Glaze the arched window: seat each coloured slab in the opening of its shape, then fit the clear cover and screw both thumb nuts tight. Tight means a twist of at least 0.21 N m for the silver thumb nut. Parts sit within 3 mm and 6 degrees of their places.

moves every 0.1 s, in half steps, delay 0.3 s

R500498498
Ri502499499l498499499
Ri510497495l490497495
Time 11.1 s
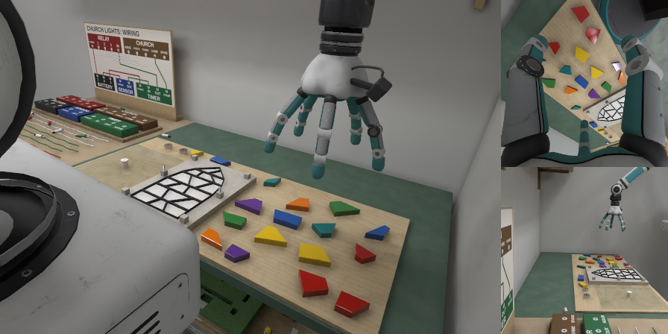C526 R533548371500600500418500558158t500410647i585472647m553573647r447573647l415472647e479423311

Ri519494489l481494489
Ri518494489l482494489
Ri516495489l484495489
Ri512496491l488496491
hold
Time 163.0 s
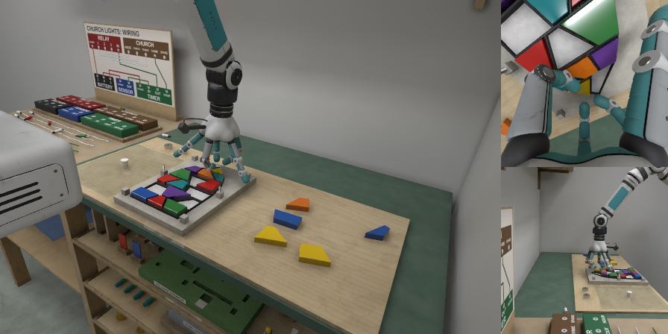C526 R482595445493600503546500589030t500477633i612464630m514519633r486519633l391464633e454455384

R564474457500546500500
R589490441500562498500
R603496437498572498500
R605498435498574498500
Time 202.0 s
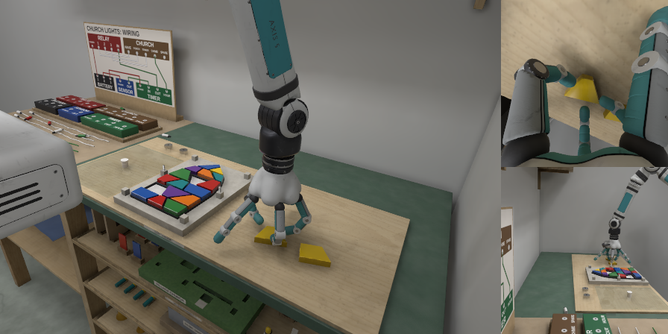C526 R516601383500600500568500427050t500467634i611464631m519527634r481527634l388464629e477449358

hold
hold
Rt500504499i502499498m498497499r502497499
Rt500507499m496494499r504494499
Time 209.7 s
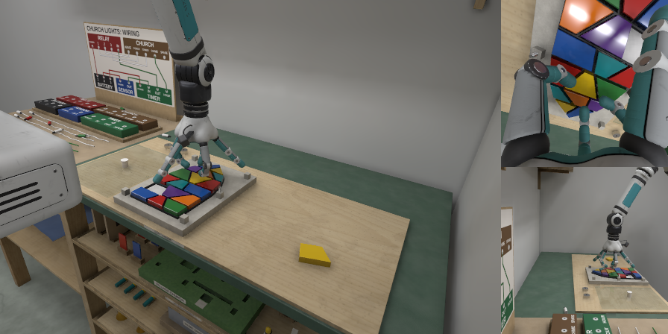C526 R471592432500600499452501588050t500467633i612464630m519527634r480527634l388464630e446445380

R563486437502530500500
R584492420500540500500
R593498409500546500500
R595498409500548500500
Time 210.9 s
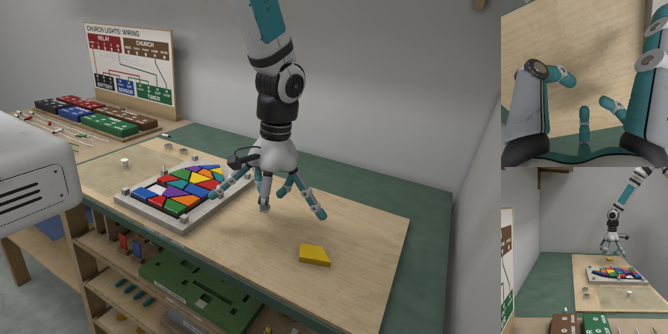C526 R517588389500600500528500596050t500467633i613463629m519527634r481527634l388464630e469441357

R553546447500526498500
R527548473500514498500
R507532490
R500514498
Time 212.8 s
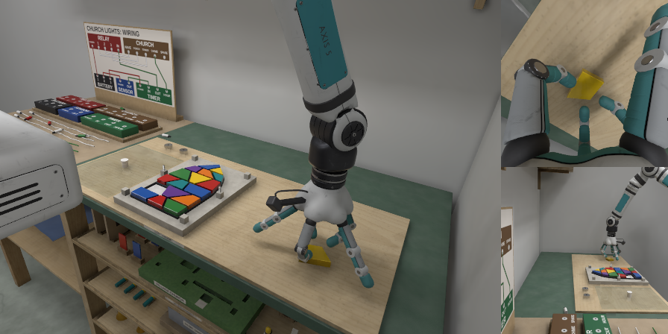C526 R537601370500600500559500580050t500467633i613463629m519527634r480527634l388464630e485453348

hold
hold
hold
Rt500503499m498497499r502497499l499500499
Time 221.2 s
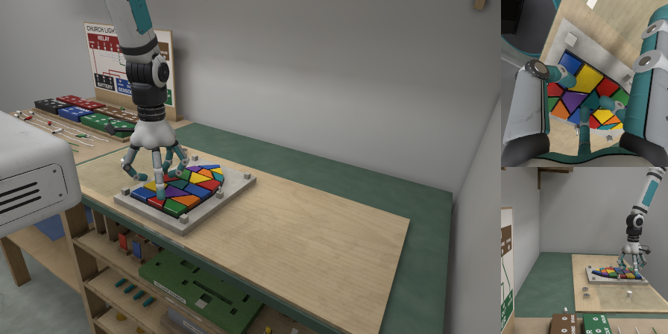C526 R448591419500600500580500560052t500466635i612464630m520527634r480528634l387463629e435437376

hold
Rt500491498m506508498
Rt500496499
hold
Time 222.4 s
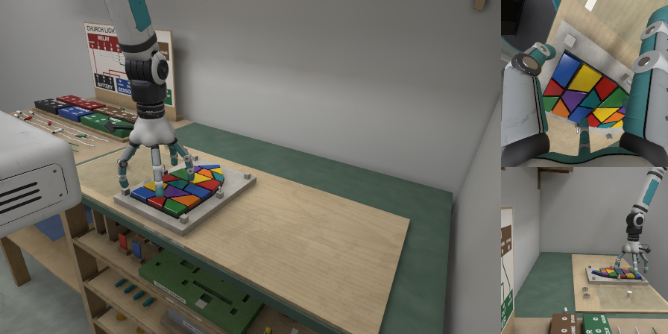C526 R448590420500600500581500559144t500423647i611464631m548566647r452566647l387463629e435436375

R470498534500524502500t500506500m494491500r506491500
R470498534500524502500t500507500m493491500r506491500
R470498532500524500500t500507500m493491500r507491500
R470498534500524500500t500507500m493491500r507491500
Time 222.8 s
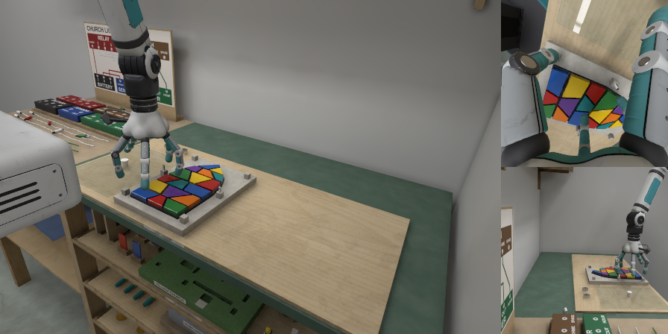C526 R441588426500600500589500546120t500430646i611464631m539554647r461555647l387463629e431437376

R468498534502524500500t500508500m493490500r507490500
R470498534502524500500t500508500m493490500r507490500
R470498534500524502500t500508500m493490500r507490500
R470498534500522502500t500509500m493490500r507491500
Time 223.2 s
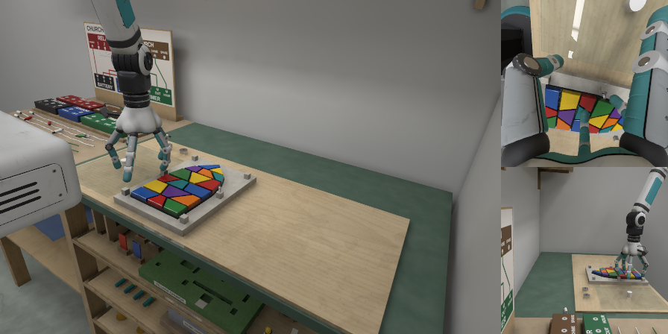C526 R435588434500600499596500529096t500439646i611464631m531544647r468544647l387463629e428439380

R468498532500522500500t500510500m493491500r507491500
R470498532502524500500t500511500m494491500r507491500
R470496534502524500500t500511500m497496500r503495500
R470498534500524500500t500511500m497496500r503496500
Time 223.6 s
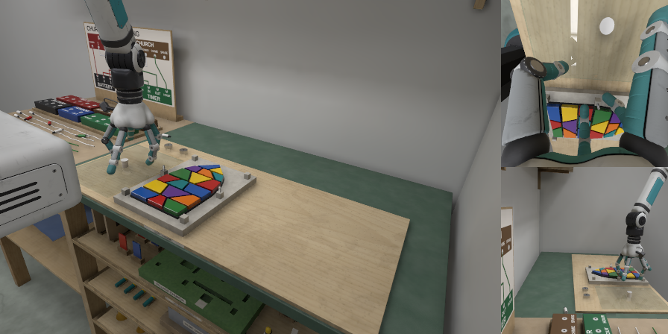C526 R428588442500600499599500512070t500450646i611464631m523532647r477532647l387463629e424442383

R468498534500524500500t500511500
R470498534502524500500t500503499i501499499m497495499r503495499
R470498532502522502500t500501500i502499498m500499500r500499500
R471504530500522502500t500502500
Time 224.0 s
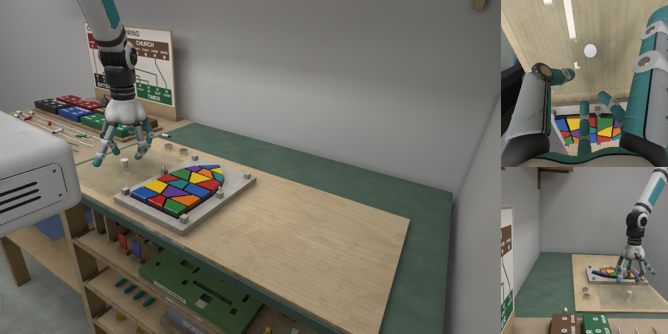C526 R422588449500600499600500496052t500462646i611464631m519526647r481526647l387463629e420445386

R473514529500520500500t500504499i501500499m498498499r502498499
R481526521500514500500t500500501m500501500r500501500
R490532509502508500500t500501501
R498524500i502499498
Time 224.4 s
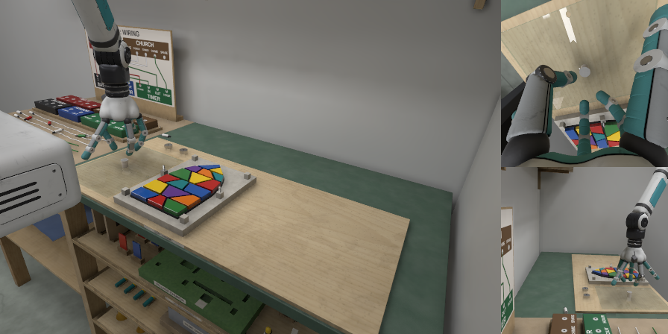C526 R414589457500600500597500476044t500468646i612463630m517523647r483524647l387463629e417449389

hold
R500500498i502499498
Ri501500499
hold
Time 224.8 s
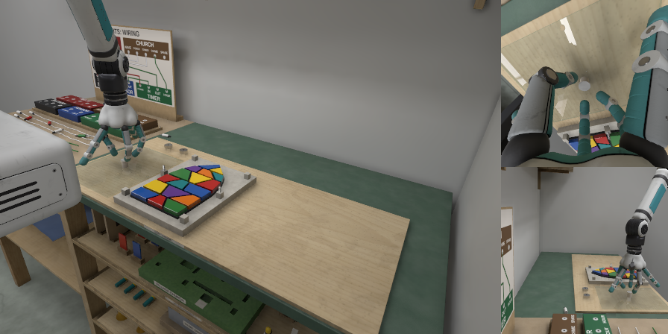C526 R412595459500600500596500471044t500469647i611464631m517524646r483524647l387463629e415454393

hold
R500506496t500504500m499498500r501498500
R500514496t500506500m497496500r503496500
R500520496498500500500t500506500r503496500
R500522498t500506500m497496500r503496500
R502518498t500506500m497496500r503496500
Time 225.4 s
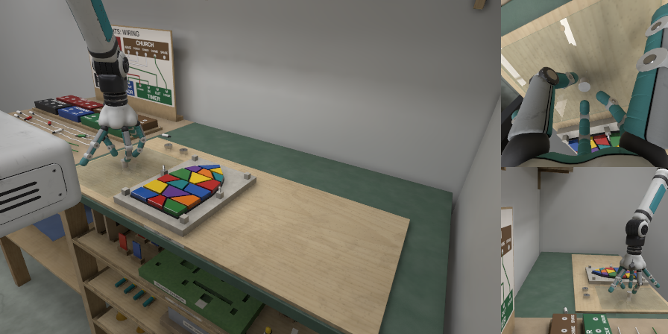C526 R412596460500600500596500471043t500471647i613463629m517524646r483524647l387463629e415455394

R502510498t500506500m497496500r503496500
Rt500506500m497496500r503495500
Rt500506500m497496500r503495500
Rt500506500m497496500r503495500
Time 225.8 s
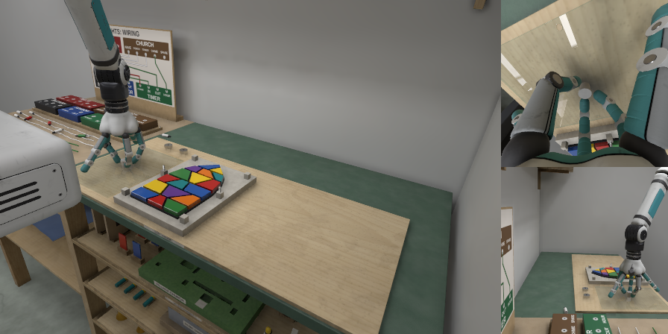C526 R412600459500600499596500471031t500478647i613463629m514520647r486520647l387463629e415458396

Rt500501499m497496500r504495500
Rm497495500r502497500
Rt500506497i499500501m498497498r503497497
Rt500513494i496501503m495494495r505493495l503501502
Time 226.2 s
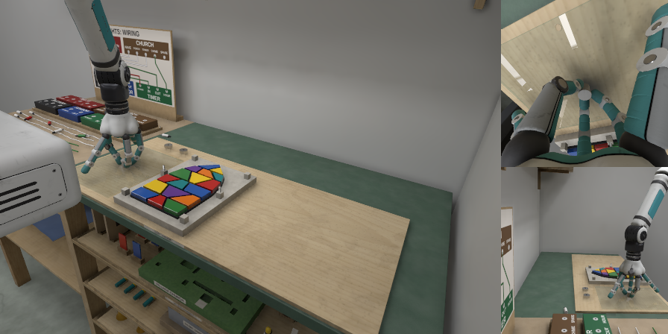C526 R412601459500600499596500471017t500485648i613463629m510514647r490514647l387463629e415459396

Rt500518490i494502505m493491492r508490492l506502505
R500496498t500517490i494502505m492489492r508489492l508503507
R500488498t500516491i494502505r508488492l506502504
R504474496t500515491i494502505l503501502
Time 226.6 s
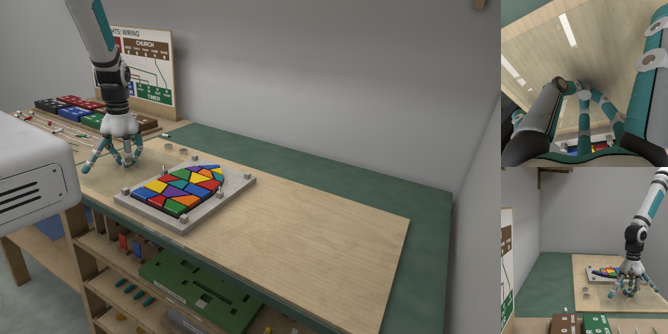C526 R412601459500600499596500471014t500486647i612464630m509513647r491513647l388464630e415459396

R517444487i494502504l502501501
R535420476i494502504
R560426461i494502504
R580450450i493502504l497499498
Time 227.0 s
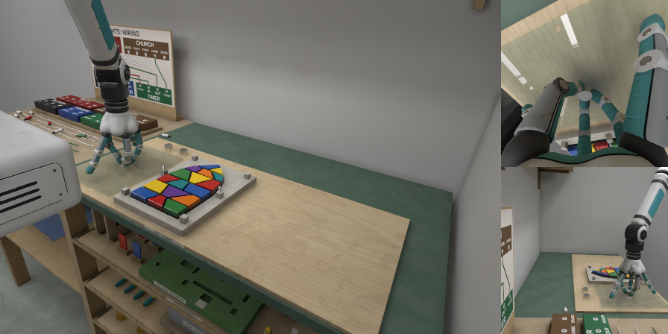C526 R413599459500600499596500471013t500488646i604466636m509513646r491513647l400468640e415457395

R591476445i493502504
R591490445
R591496443i495502502
R591496443
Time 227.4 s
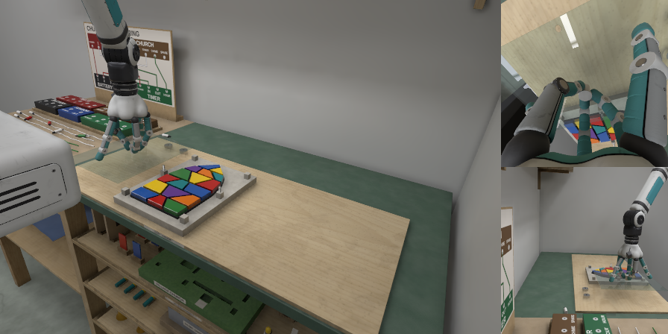C526 R424586452500600500596500471013t500488646i597468641m509513646r491513647l404469643e422445386

R591496443
R591496443
R587498445
R578498450
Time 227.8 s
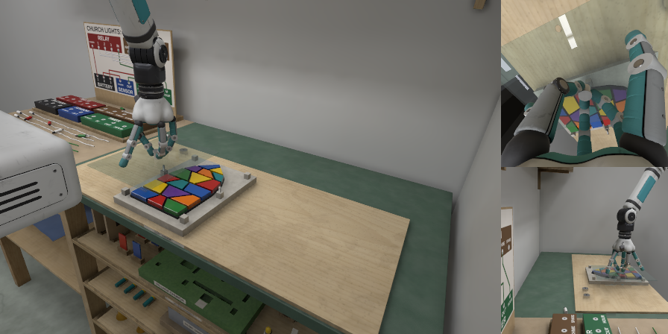C526 R444585441499600500596501471013t500488646i590471644m509513646r491513647l403469642e432441381

R552498465
R527498483
R510498493
hold
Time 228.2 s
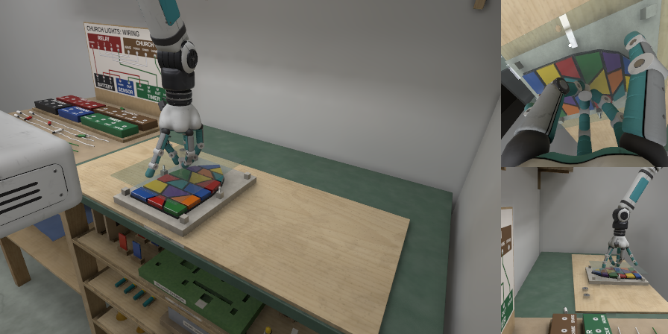C526 R463585430499600500596501471013t500488646i589471645m509513646r491513647l403469642e441439375

hold
hold
hold
R500500498
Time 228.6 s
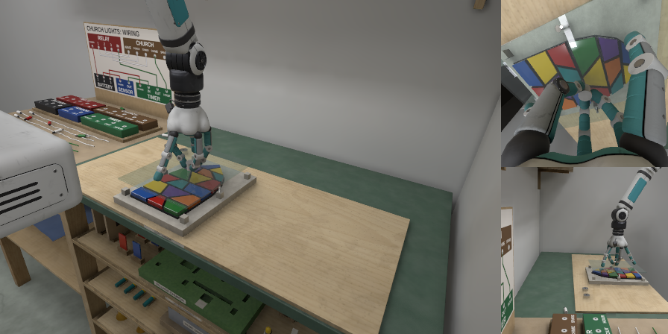C526 R466585428500600499596500471013t500488646i589471645m509513646r491513647l403469642e443439375

R500502498502502500500
R500504498
R500506498500502500500t500514492r508487491
R498506498
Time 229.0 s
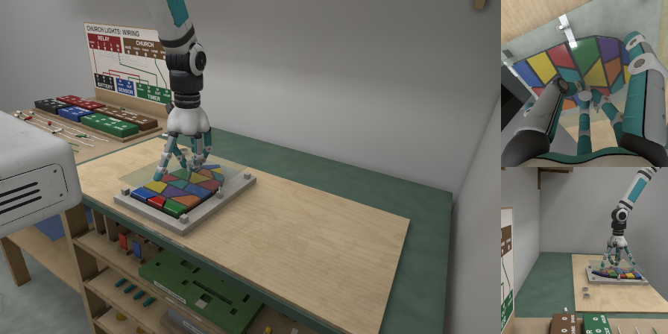C526 R466586428500600499596500471013t500488646i589471645m509513646r491513647l403469642e443439375

R498504498
hold
hold
hold
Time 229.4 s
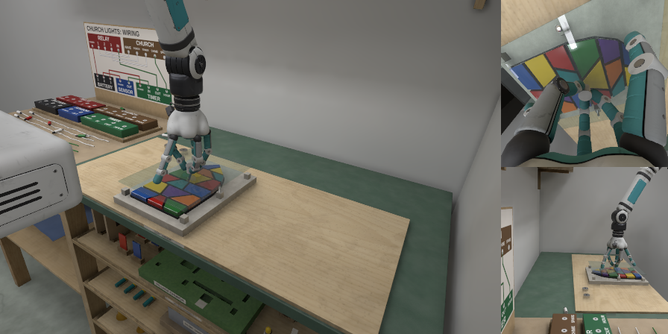C526 R466588428500600500595500470013t500487647i589471645m509513646r491512647l403469642e443440376

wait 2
R502498496
hold
R500500496
R500502498
R500504498
